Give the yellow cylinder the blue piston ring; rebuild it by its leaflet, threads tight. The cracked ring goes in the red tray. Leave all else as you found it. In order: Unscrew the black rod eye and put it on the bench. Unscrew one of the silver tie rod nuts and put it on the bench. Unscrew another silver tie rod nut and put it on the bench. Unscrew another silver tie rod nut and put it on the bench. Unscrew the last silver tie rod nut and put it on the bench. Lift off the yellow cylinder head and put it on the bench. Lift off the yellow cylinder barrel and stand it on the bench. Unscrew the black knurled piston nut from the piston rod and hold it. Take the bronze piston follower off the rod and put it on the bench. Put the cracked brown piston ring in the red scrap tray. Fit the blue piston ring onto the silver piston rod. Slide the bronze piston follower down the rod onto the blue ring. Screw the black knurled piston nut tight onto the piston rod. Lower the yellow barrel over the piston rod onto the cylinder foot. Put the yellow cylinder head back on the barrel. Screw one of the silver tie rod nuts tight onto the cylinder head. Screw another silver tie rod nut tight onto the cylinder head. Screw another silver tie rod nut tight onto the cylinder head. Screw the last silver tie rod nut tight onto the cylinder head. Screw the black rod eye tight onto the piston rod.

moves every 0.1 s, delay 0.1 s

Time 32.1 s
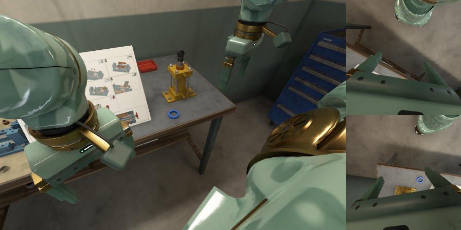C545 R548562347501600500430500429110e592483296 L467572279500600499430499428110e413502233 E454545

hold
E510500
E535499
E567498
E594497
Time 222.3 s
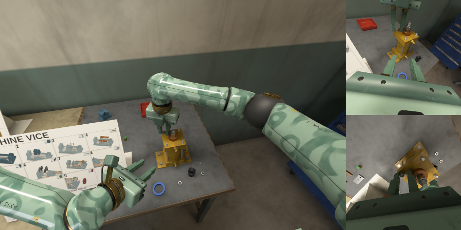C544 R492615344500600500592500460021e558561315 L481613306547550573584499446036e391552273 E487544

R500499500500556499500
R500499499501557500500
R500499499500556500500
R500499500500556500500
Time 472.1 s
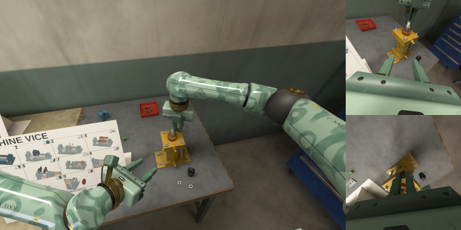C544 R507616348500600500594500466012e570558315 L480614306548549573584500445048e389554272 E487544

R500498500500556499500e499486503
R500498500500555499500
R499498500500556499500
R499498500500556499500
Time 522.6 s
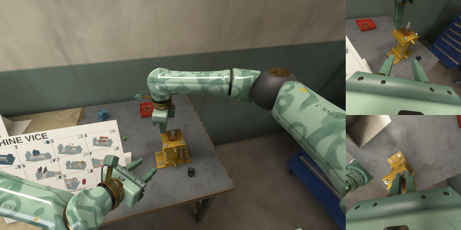C544 R492612344499600500512500599012e558547318 L480614306548549573584500445048e390554272 E487544

hold
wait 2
R500500500500491500500
R500501500500482499500e498501500
R500502499500483499500
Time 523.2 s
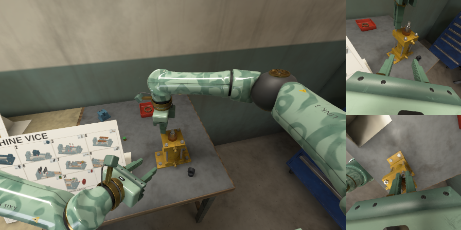C544 R492612344499600500506500600012e558548318 L480614306548549573584500445048e390554272 E487544

R500502499500488500500
R500505500500493500500
R500506500e500510498
R500504500
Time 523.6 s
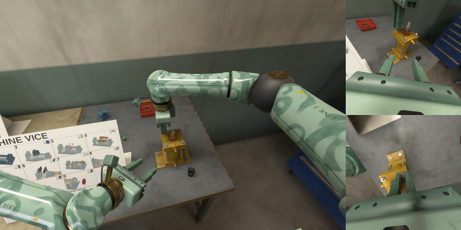C544 R492614344500600500487500599012e558549318 L480614306548549573584500445048e390554272 E487544

hold
hold
hold
R500504500501524500500
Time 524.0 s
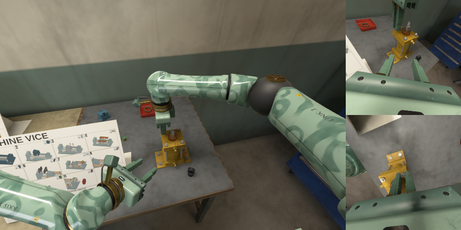C544 R492614345500600500486500599012e557551318 L480614306548549573584500445048e390554272 E487544

R500504500501549500500
R500504500500556500500
R500504500500557500500e498489501
R500503500501557500500e498487501
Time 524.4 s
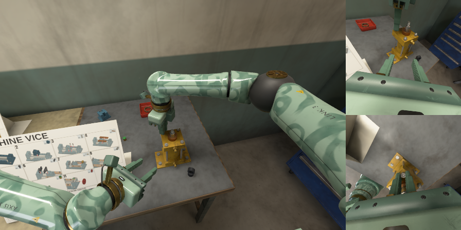C544 R492614344500600500553500585012e557548318 L480614306548549573584500445048e389554272 E487544

R500503500501556499500
R500503500500557499500
R500503500500557500500
R499503500500558500500e495487500
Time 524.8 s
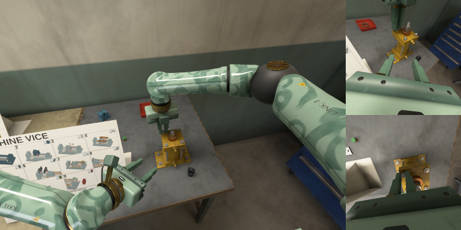C544 R492614344501600500599499516012e556543319 L480614306548549573584500445048e389554272 E487544

R499503500500558500500
R499503500501557500500
R499502501500557499500e492488499
R499502501500557500500
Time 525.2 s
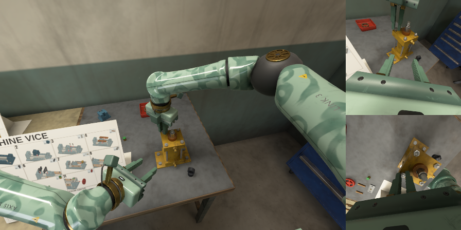C544 R492614344501600500575500434012e554537319 L480614306548549573584500445048e389554272 E487544

R499502501501556500500
R499502501501556500500e492486498
R499502501500558500500
R499502501500557500500
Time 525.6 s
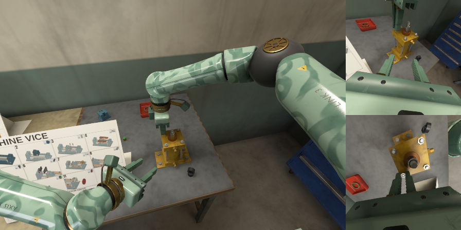C544 R492614344501600499499499400012e551531318 L480614306548549573584500445048e389554272 E487544

R499502501501558500500e497496499
R499502501501557500500e499500500
R499502501501557501500e503501500
R499502501501558501500e503501500
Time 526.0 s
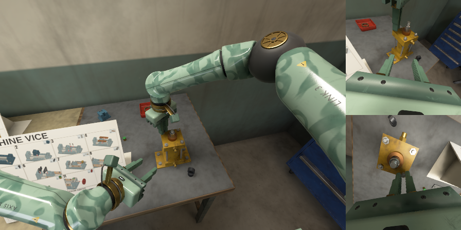C544 R492614344501600499423500436012e549528317 L480614306548549573584500445048e389554272 E487544

R499502501501558501500e501500500
R499501501500557501500e500502501
R499501501500557501500e501503501
R499501501501557500500e500501500
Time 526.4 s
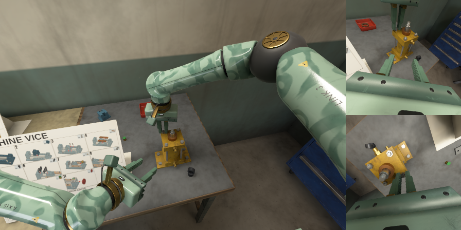C544 R492614344500600499402500519012e550528317 L480614306548549573584500445048e389554272 E487544

R499501501501553500500e500501500
R499501501501533501500
hold
R499501501500502500500
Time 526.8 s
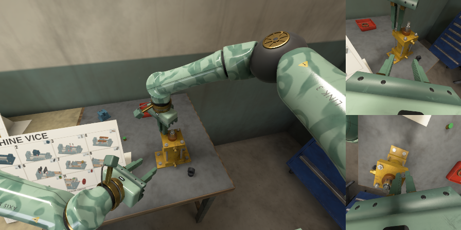C544 R492615344500600500430500571012e550528317 L480614306548549573584500445048e389554272 E487544

R499501501500501500500
hold
R499501501501500501510
R499501501501500500509
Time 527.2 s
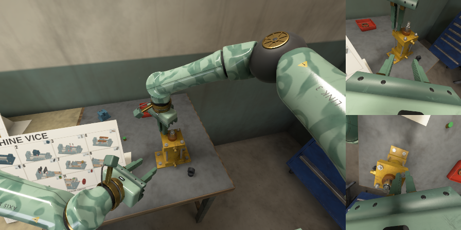C544 R492615344500600500430500572012e550528317 L480614306548549573584500445048e389554272 E487544

hold
hold
R501499499500497501500
R501500499500481501500
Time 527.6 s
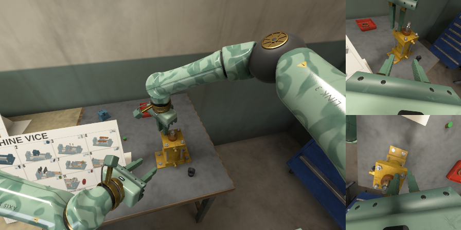C544 R492615344500600500430500571021e550529317 L480614306548549573584500445048e390554272 E487544

R500500499500463500500
R500500500500451499500
R500500500500445500500
R500500499499443500500
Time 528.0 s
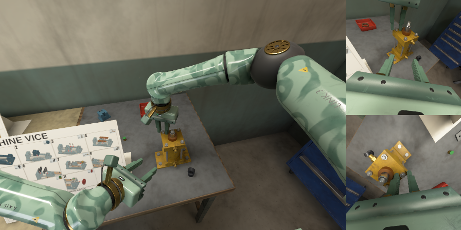C544 R492615344500600500402500519021e552532318 L480614306548549573584500445048e390554272 E487544

R500500499499443500500
R501500499500442500500
R501500499500442500500e504509500
R500500499500443500500
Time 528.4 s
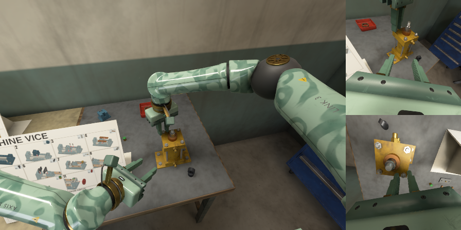C544 R492615344500600499424499436021e555540318 L480614306548549573584500445048e390554272 E487544

R500500499500443500500
R500500500500442500500
R500501500500442500500
R500500499500443500500
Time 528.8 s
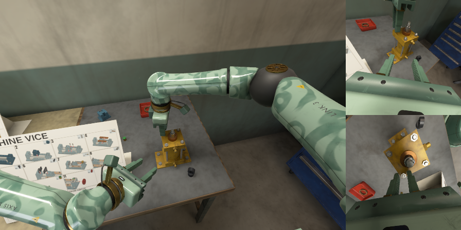C544 R492615344500600499502499400021e556545318 L480614306548549573584500445048e390554272 E487544

R500500499500443500500
R500500499500443500500
R501500500500443500500
R500500500500443500500
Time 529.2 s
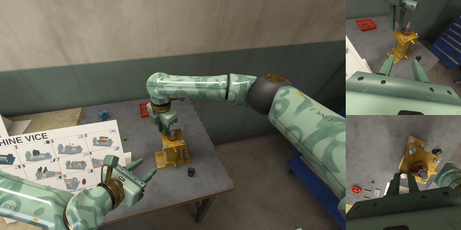C544 R492615344501600500584499447021e557552317 L480614306548549573584500445048e390554272 E487544

R500500499500442501500e501508499
R500500499499442501500
R500499499500443500500
R500500499500443500500
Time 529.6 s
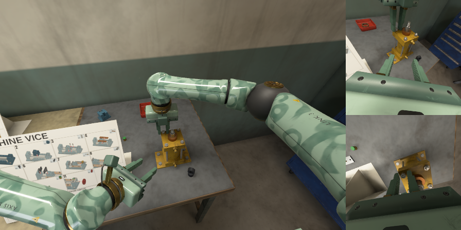C544 R492615344501600500598499521021e557555317 L480614306548549573584500445048e390554272 E487544

R500500500500442501500
R500500499499442501500
R500500499500446500486
R500500500500467500500
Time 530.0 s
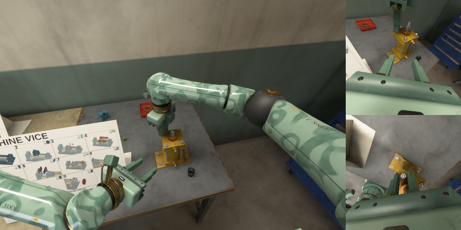C544 R492615344501600501537499593013e557560316 L480614306548549573584500445048e390554272 E487544

R500500499500489500500
hold
R500500499500504500500
R500500499500524500500
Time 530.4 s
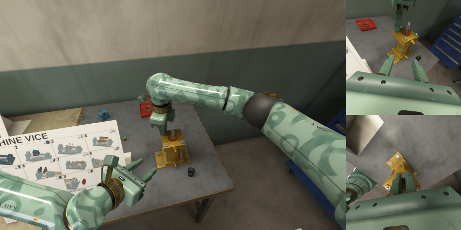C544 R492615344501600501530499595012e557561315 L480614306548549573584500445048e390554272 E487544

R500500499500546500500
R500500499500555500500
R500500500501556500500
R500499500501556500500
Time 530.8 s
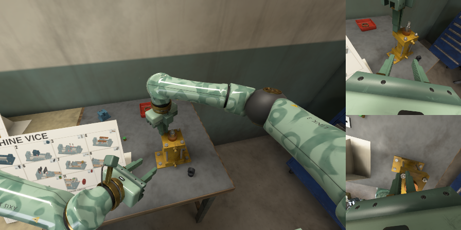C544 R492615344500600501583499556012e557558316 L480614306548549573584500445048e390554272 E487544

R500499500500556500500
R500499500500557499500e498486503
R500499500500556499500
R500499500500556499500
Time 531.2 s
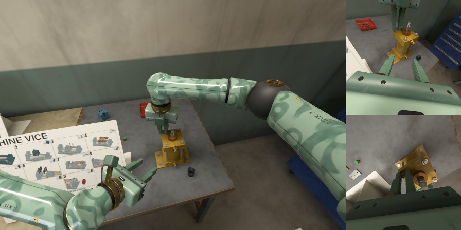C544 R492615344500600500596500472012e557553317 L480614306548549573584500445048e390554272 E487544

R500499500501556499500
R500499500501557499500
R500499500500557500500
R500499500500556500500
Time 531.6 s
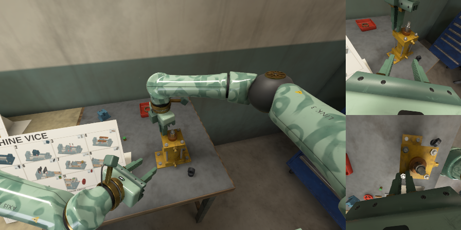C544 R492615344501600500541500409012e557549318 L480614306548549573584500445048e390554272 E487544

R500499500500556499500e498485500
R500499500500556500500
R500499500501556500500
R500499500501556499500
